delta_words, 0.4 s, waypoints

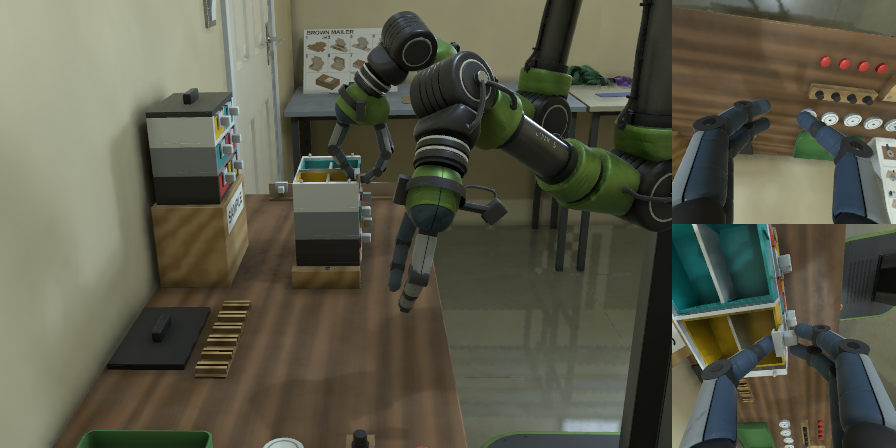R 32 352 1196, -4 100 5, 99 5 -10, 16, tips 0 -17 145, 12 19 147, -12 13 145. L 72 367 762, -24 97 2, -4 1 -100, 29, tips 0 23 145, 12 -23 146, -12 -23 147. Base. Camera 542, -1 35 94, 100 3 0

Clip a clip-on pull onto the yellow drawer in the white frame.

R down 9 close 15t500511496i500483493m500498499 L right 0 close 1t500501500i500500500m500500500 B500500500
